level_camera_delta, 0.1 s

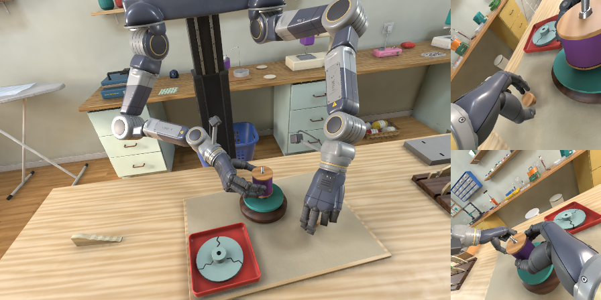R 50 438 469, 92 34 -19, -20 0 -98, 46, tips 17 16 124, 25 77 125, 7 77 125, -10 43 56, -22 41 51. L 170 502 387, 0 100 0, 56 0 83, 42, tips 15 -18 124, 24 -75 126, 6 -75 125, -10 -40 66, -21 -39 59. Base. Camera 542, -6 57 82, 99 11 0

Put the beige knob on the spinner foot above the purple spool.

R500503500501500500485t500530492i498485497m499484495r500500500l500500500 L500500499500500500501t500501500i500500500m500500500r500500500l500500499 B500500500
